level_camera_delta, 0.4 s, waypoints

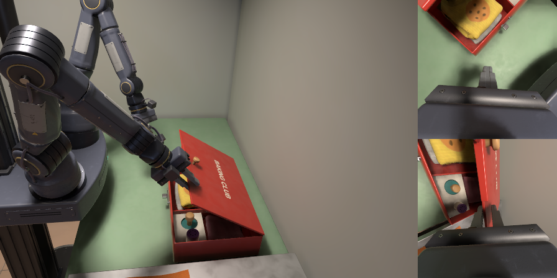R -8 575 701, 67 73 11, 72 -68 12, 18. L -194 626 1010, 30 91 -27, -67 0 -74, 0. Base. Camera 815, 4 51 86, 100 -7 0

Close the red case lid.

R480543496499500504504 L500499501 B500500500
